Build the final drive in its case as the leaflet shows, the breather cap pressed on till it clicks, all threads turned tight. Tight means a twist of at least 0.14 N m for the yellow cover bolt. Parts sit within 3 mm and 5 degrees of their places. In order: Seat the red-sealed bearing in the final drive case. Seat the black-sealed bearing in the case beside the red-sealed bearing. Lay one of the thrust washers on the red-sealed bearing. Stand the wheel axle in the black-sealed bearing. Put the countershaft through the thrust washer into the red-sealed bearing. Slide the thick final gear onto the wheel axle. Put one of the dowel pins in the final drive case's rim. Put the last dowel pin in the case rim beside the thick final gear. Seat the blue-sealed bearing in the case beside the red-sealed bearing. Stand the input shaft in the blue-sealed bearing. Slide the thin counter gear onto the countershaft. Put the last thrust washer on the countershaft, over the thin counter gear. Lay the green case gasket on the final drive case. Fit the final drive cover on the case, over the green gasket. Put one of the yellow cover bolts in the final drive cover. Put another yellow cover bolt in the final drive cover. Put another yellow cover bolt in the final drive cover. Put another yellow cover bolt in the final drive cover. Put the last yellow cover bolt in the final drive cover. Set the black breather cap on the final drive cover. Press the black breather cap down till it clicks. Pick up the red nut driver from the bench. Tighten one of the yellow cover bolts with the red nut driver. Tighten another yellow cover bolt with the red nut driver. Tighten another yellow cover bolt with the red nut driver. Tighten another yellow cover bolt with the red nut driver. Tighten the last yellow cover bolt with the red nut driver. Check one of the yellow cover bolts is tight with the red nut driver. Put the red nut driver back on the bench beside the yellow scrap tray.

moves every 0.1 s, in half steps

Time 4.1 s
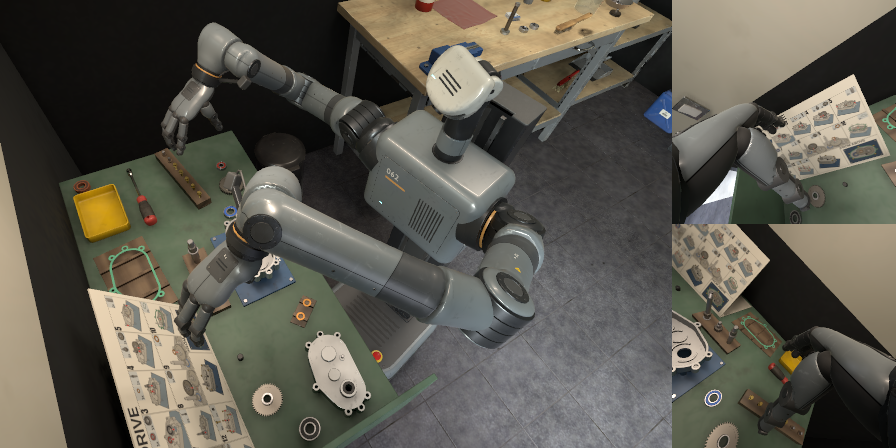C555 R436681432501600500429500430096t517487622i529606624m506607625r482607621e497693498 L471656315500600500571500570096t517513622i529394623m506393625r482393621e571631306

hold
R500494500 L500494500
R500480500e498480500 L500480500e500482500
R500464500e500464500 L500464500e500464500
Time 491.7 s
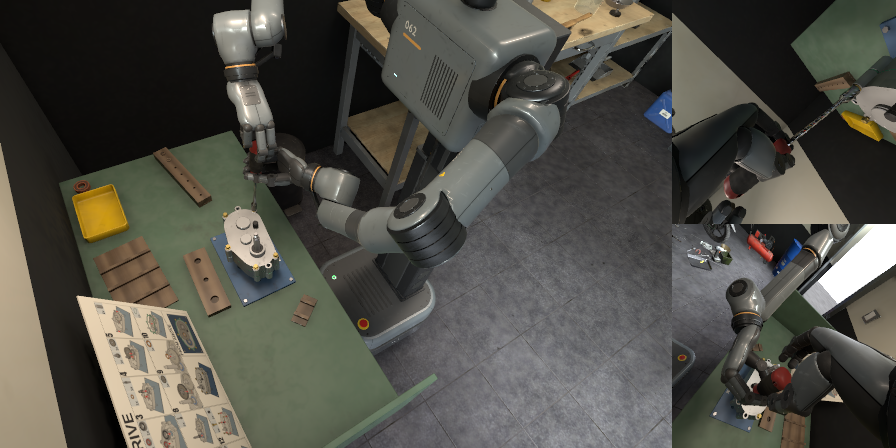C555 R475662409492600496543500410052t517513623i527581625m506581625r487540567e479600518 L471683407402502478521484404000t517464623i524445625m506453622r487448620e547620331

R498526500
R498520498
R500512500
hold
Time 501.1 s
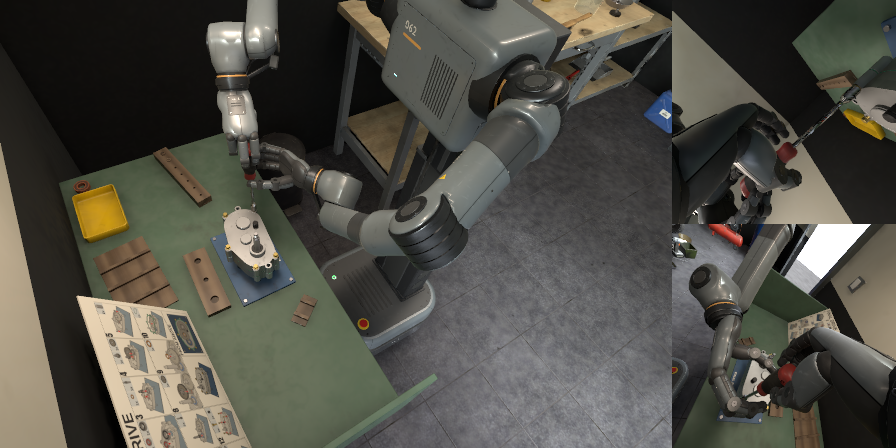C555 R470666407500600500521500402033t516522623i526572624m506571625r487540567e478603517 L472683407402500478521485403052t517488624i527419624m506419624r484419621e548621330

R498500500t500501500i500499500m500497500
Rt500504500i500496500m500495500
Rm500495500
Ri500496500m500495500
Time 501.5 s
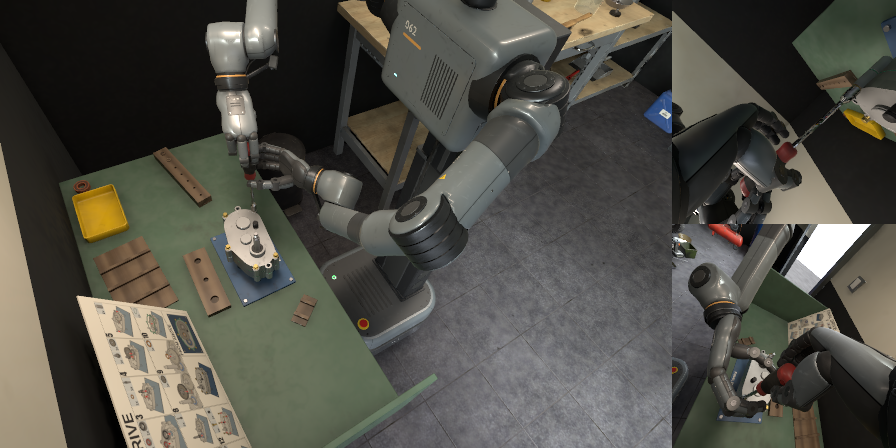C555 R470666407500600500521500402027t517525623i526569624m506567625r487540567e478603517 L472683407402500478521485403052t517488624i527419624m506419624r484419621e548621330

Rt500498500i500499500m500498500
Rt501508498i500497499m500496498r500500499
Rt502519495i499493498m500493496r500500497
Rt503526492i499489497m500489495
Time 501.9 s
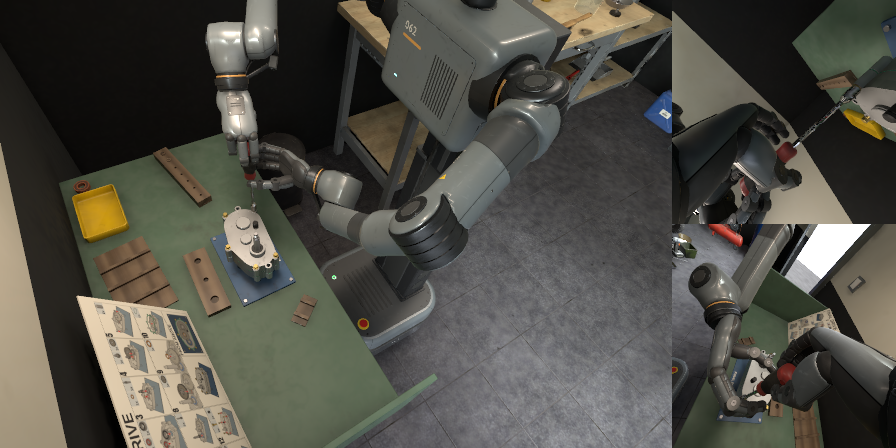C555 R470666407500600500521500402023t517527623i525567624m506566624r487540565e478603517 L472683407402500478521485403052t517488624i527419624m506419624r484419621e548621330

Rr500500497
Ri499488497m500488496r500500497
Rr500500497
Rr500500497
Rt502523493r500500497
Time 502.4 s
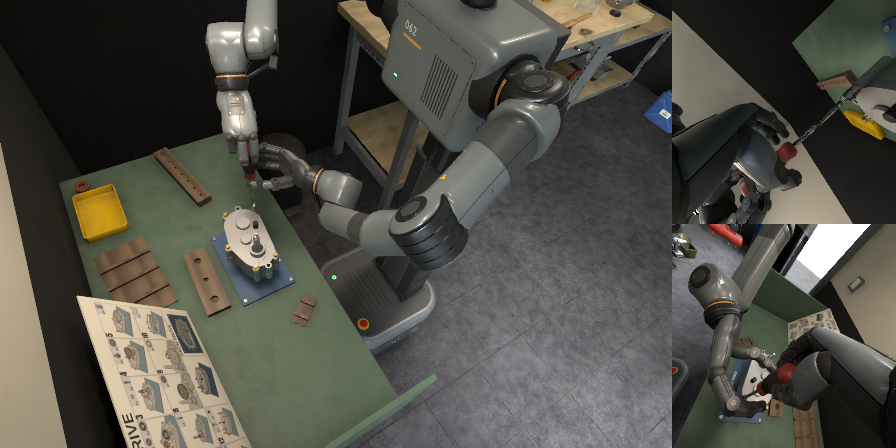C555 R470666407500600500521500402022t517527623i525567624m506566624r487540561e478603517 L472683407402500478521485403052t517488624i527419624m506419624r484419621e548621330

R500498500500504500500
R500500500500520500500r500501498
R500500500500536500500
R502500502500544500500t502521493i499489497m500485494r500501498
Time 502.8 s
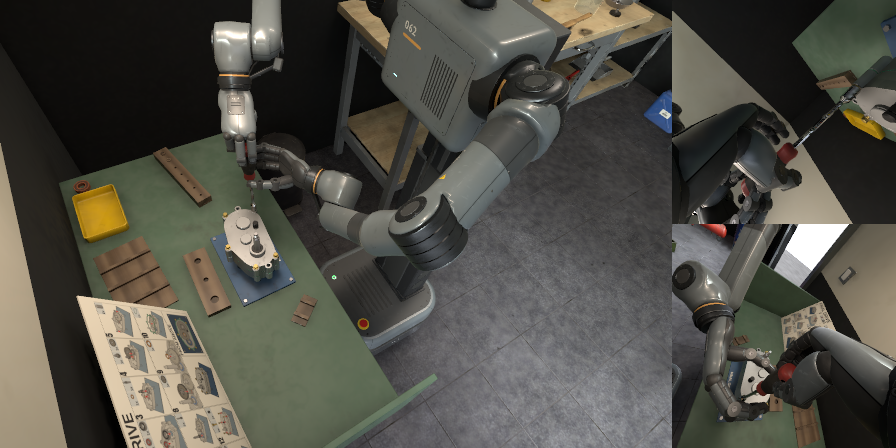C555 R470666406501600500507500400017t516531622i525564624m506566625r487541558e479603518 L472683407402500478521485403052t517488624i527419624m506419624r484419621e548621330

R502500502500544500500
R502500500500528500500
Rm500484494r500502499
Rt503519494i499492498m500486495
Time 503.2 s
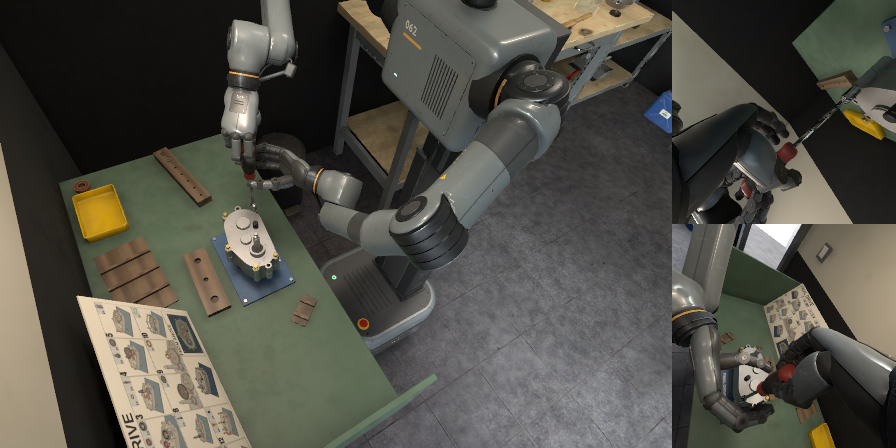C555 R470666407500600500485500401017t516531623i525563624m506565625r487542557e480604520 L472683407402500478521485403052t517488624i527419624m506419624r484419621e548621330

Rt503515496i500494499m500488496
R500502500502502500500m500488495
R500502500502520500500t502519494i499492497m500487494
R500502500500538500500t502522493i499490497m500486494
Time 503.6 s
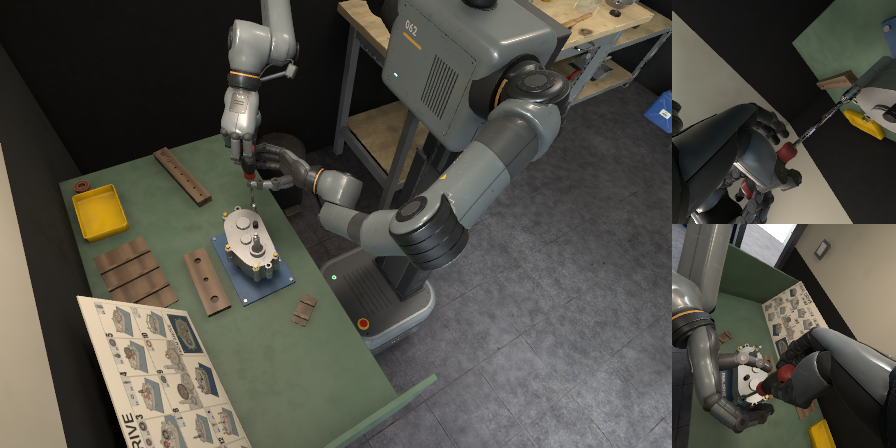C555 R470666407500600500480501402020t517528623i525564624m506565625r486543556e480604519 L472683407402500478521485403052t517488624i527419624m506419624r484419621e548621330

R500502500500544500500t502525491i499489496m500485493e496512496
R500502500500542500500t503524491i499490497m500485494
R502504500500526500500m500484494
R500506500500510500500t503520493m500483493
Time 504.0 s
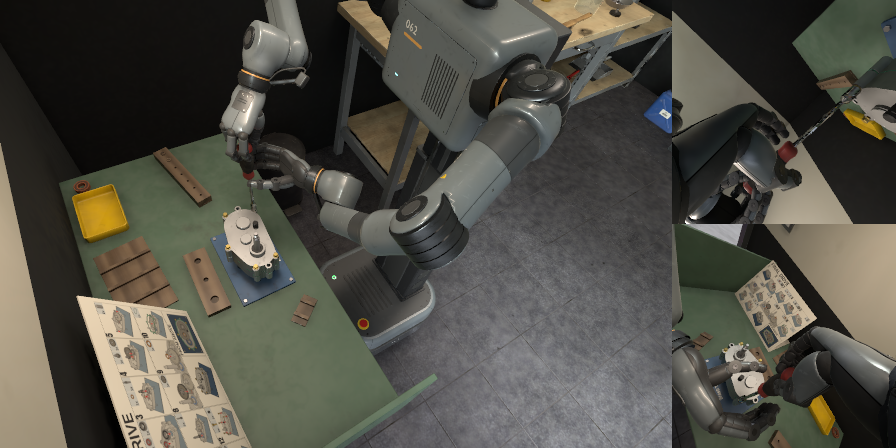C555 R471665406500600500454500411009t517535622i525558622m506565625r486543556e479606519 L472683407402500478521485403052t517488624i527419624m506419624r484419621e548621330

Rm500484494
Rt502518493
R498510502t502518493i500497500m500483494
Ri500497499
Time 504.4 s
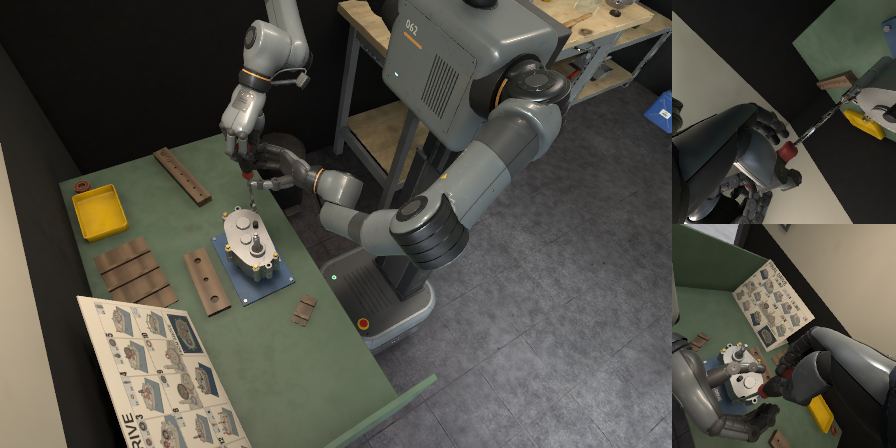C555 R470665406500600499453499412006t518537622i524554621m506565625r486543556e479607519 L472683407402500478521485403052t517488624i527419624m506419624r484419621e548621330

R502510500
R506510498t502520492i500497499m500482493
R508510499502500498500
R510510499i500498500
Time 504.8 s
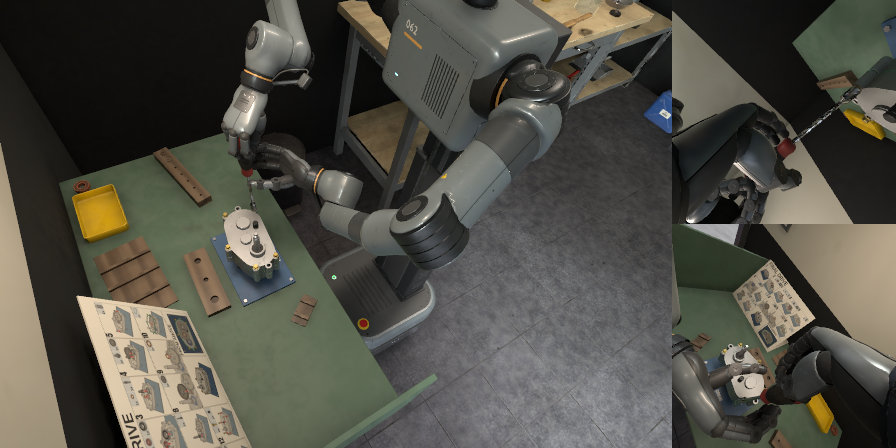C555 R471665406499600500453499412000t518544620i524553621m506557623r486543556e479607518 L472683407402500478521485403052t517488624i527419624m506419624r484419621e548621330

R506502496t501509496i499494498m500494498
Rt501505498i499491497
Rt501504499m500498500
Rt499486508i500501502m500505505r500497510
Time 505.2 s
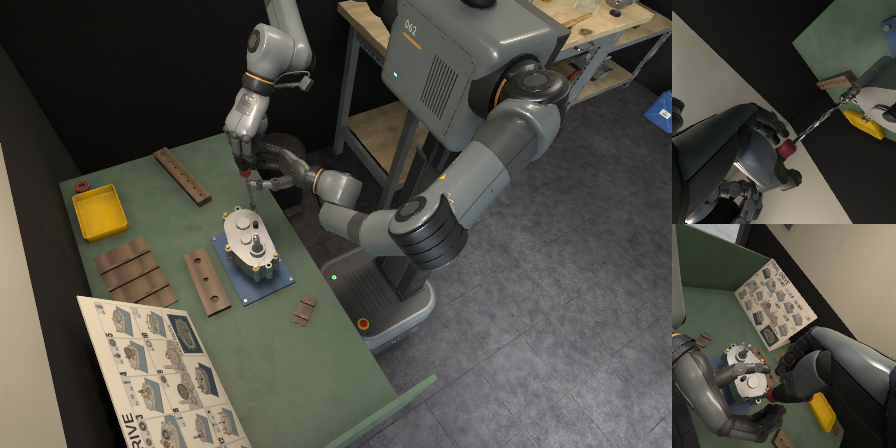C555 R472666406500600500453501412000t518553616i524555623m506546619r486543556e479608518 L472683407402500478521485403053t517488624i527419624m506419624r484418621e548621330

Rt499487508i500500502
Rt499489507i500497501m500505505
Rt499482504i500502499m500513503r500500503
Rt498479502i501508499m500514501
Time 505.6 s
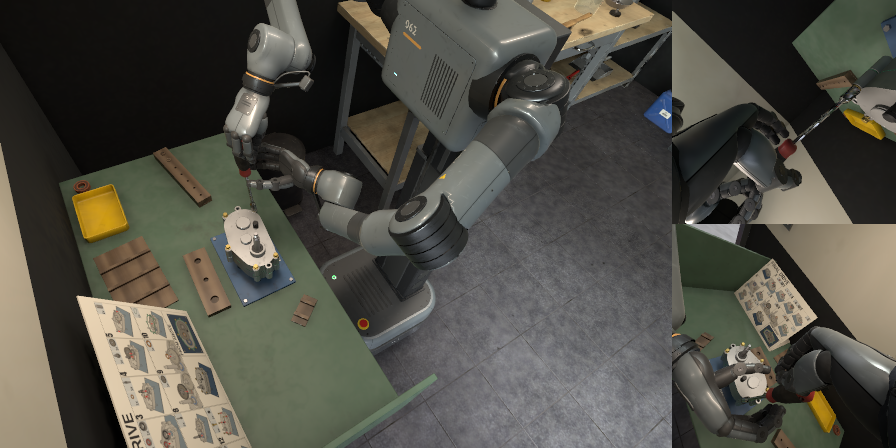C555 R472666406500600500453500412000t518545622i524558626m506551624r487540566e479608518 L472683407402500478521485403053t517488624i527419624m506419624r484418621e548621330

Rt499476501i501513500m500518501
Rt499479500i502518500m500520500
Rt500481500i502518499m500521500
Ri501513499m500515500
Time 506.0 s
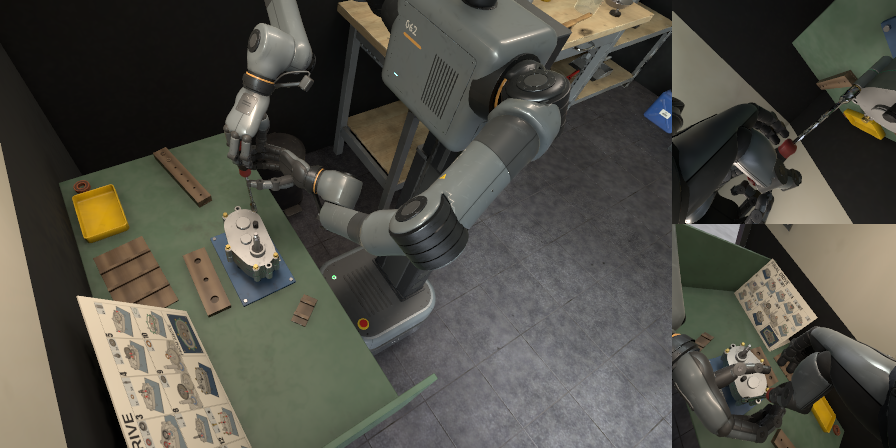C555 R472666406500600500453500412041t517518623i526576625m506575624r487540566e479608518 L472683407402500478521485403053t517488624i527419624m506419624r484418621e548621330

hold
hold
hold
hold
R498500502
